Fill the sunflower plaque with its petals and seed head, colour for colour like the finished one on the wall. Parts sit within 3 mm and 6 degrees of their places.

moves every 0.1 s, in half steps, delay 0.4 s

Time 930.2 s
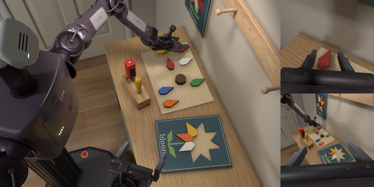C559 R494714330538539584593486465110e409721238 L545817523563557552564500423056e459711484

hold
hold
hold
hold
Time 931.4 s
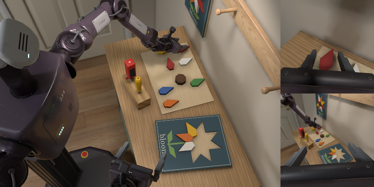C559 R494714330538539584593486465110e409721238 L545821525563557552564500423056e461714482

L501528499
L499524499500500500460
L499518499500500500460
L497510497500500500460
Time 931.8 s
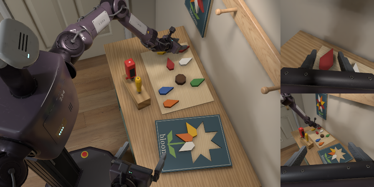C559 R494714330538539584593486465110e409721238 L544822524564557552563500423056e462715482

L497504497
L497500500500500500460
L499500499500500500490
L499500499500500500490
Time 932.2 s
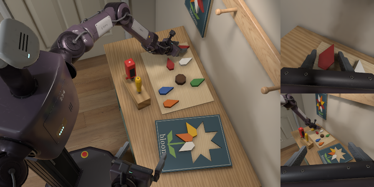C559 R494714330538539584593486465110e409721238 L545828524564558551563500422055e465720479

L499500499500500500490
hold
hold
hold
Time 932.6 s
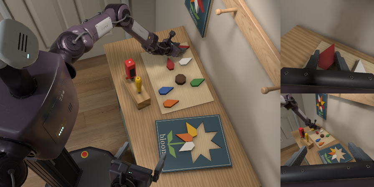C559 R494714330538539584593486465110e409721238 L545829524564557551563499422041e465720478

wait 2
L496482499
L497462497
L498442493500502500500
L498428482500506500500
L499418463501514499500
L501416443501522499500
L501424428500530500500
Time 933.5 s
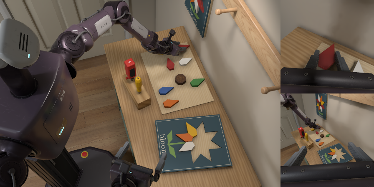C559 R494714330538539584593486465110e409721238 L545825524564558551563499422041e463717481

L504434414500536500500
L505446404500538500500
L503454399499540499500
L504462395499542499500
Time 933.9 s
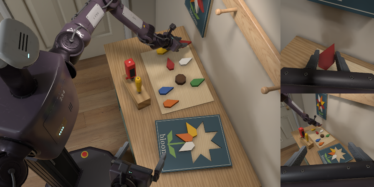C559 R494714330538539584593486465110e409721238 L545809516568557545555500417041e451706488

L504468392500542500500e479494505
L501474390500542500500e486498503
L501476390499544499500e496498502
L501480390500544500500e506500500
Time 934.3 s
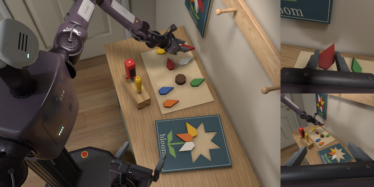C559 R494714330538539584593486465110e409721238 L546796496578558524530500405041e440700491

L501486390500544500500e513506498
L501490387500544500500
L501492387500544500500
L501496387500544500500
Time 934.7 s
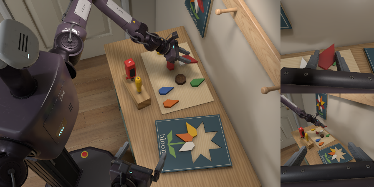C559 R494714330538539584593486465110e409721238 L547790472582557498498500400041e437699492

L500498388500544500500
L500502391500544500500
L500504391500544500500
L500508391500544500500
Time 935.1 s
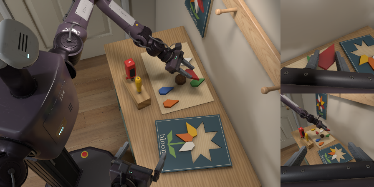C559 R494714330538539584593486465110e409721238 L548788448577557471465500406041e440700491

L501512392500542500500e572520469
L500516394500542500500
L502518395500540500500
L497526397500540500500
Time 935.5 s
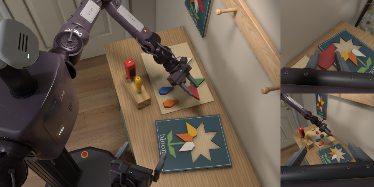C559 R494714330538539584593486465110e409721238 L548789423563558447436500423041e450704489

L497530400500540500500
L499538404500538500500
L499546409500536500500
L498556419500532500500
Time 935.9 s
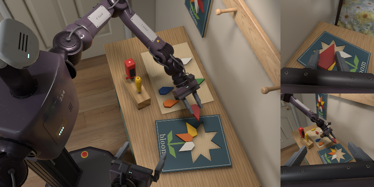C559 R494714330538539584593486465110e409721238 L549793400543558430415500448041e466708481

L499564431501526499500
L498566449501518499500
L497562470500512500500
L497552489
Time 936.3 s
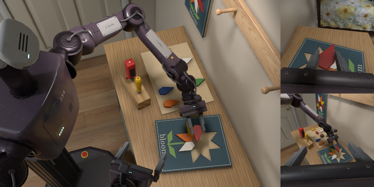C559 R494714330538539584593486465110e409721238 L550802378520557421403500475041e481715466

L499538499
L497518503
L497504503
hold
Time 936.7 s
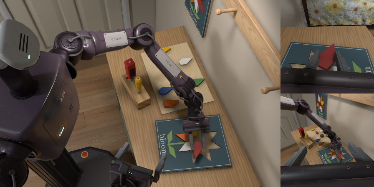C559 R494714330538539584593486465110e408721238 L550815367508558419400500490041e489725450

hold
hold
hold
hold
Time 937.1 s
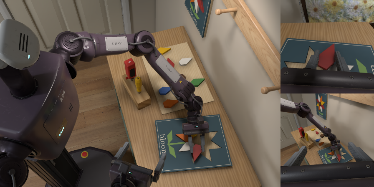C559 R494714330538539584593486465110e408721238 L550822366507558419400500491041e489729447

hold
hold
L499498501
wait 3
L497500500
L496502499499502499500
L496504499
L497506500
L499508501
L499508504
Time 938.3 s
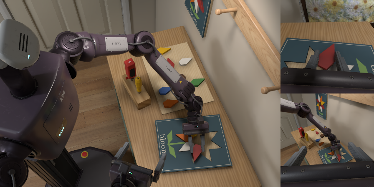C559 R494714330538539584593486465110e408721238 L550822366507557418400500491041e489729446

L497506506
L496508504
L497508500
L496506496
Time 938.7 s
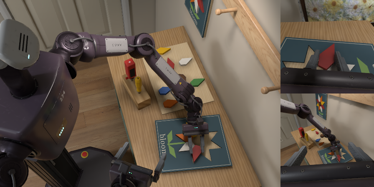C559 R494714330538539584593486465110e408721238 L550824366507557418400500492041e489730445

L497504494
L497504497
L497504500
hold
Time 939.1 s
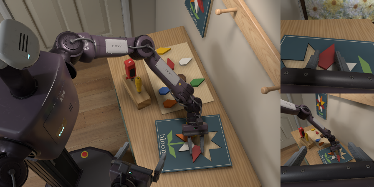C559 R494714330538539584593486465110e408721238 L549826367506557418400500492041e488732444

hold
L499498501
hold
hold
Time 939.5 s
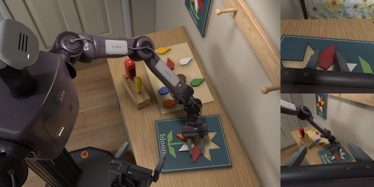C559 R494714330538539584593486465110e409721238 L549827366506557418400500492041e488733443

hold
L497498500500500500510
L497498500500500500508
hold
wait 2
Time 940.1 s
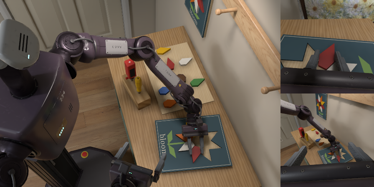C559 R494714330538539584593486465110e409721238 L549827366506557418400500492041e488732443

hold
hold
L499486501
L499466501
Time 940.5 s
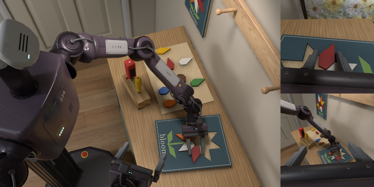C559 R494714330538539584593486465110e409721238 L549827366506557418400500492049e488732443

L496444507501498499500
L494428516501494499507
L490420534500486500500
L487420553499480501500
L484426570499474501500
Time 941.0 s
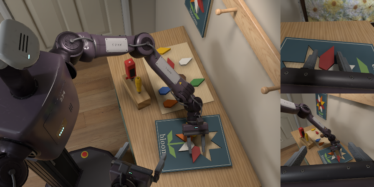C559 R494714330538539584593486465110e408721238 L549824366507557418400500492049e489730445

L483436580500468500500
L481448586500466500500
L479456590500464500500
L480462593500462500500
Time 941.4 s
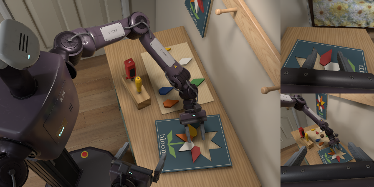C559 R494714330538539584593486465110e408721238 L547805375517557420402500479056e484718461

L478468597500462500500
L478474600500462500500
L478478600500460500500
L478482600500458500500
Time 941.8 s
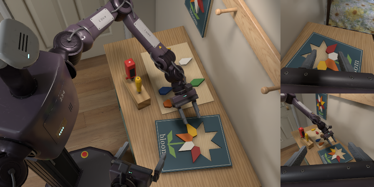C559 R494714330538539584593486465110e409721238 L544794395538558428411500454056e468710479

L479484603500458500500
L477488604500460500500
L477492604500460500500e442480509
L476496606500458500500e442486507
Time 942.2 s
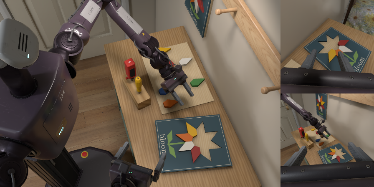C559 R494714330538539584593486465110e409721238 L539789417558558443430500429056e449703489

L476496606499456499500
L476500606500456500500
L476506606500458500500
L476510606500458500500
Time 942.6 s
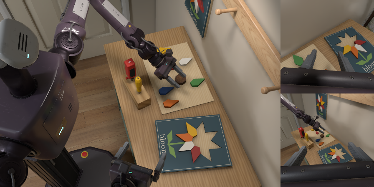C559 R494714330538539584593486465110e409721238 L534787441573558464455500411056e435697492

L476512606501458501500e479498499
L475514607501458501500e484502499
L476518606501458499500e497504500
L476524603501458499500e507508501
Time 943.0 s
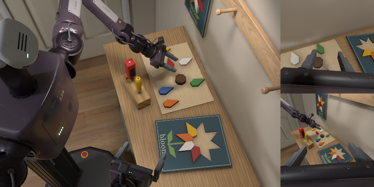C559 R494714330538539584593486465110e409721238 L529788465581558489487500401056e425693492

L477530601500458500500e511512502
L477536599500460500500
L475544594500462500500e543512501
L478554586501464501500e568512497
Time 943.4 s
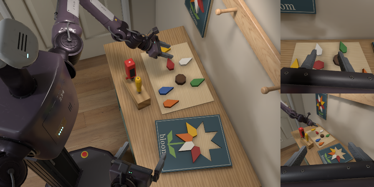C559 R494714330538539584593486465110e409721238 L524792488580558515519500402056e421693492

L480566574501468501500e582520494
L487570553500478500500e579532491
L491566533500486500500
L492556514500492500500
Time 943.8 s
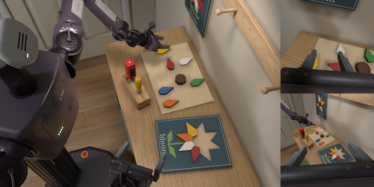C559 R494714330538539584593486465110e409721238 L520801510572559538547499412056e427695493

L494542503
L496524499
hold
hold
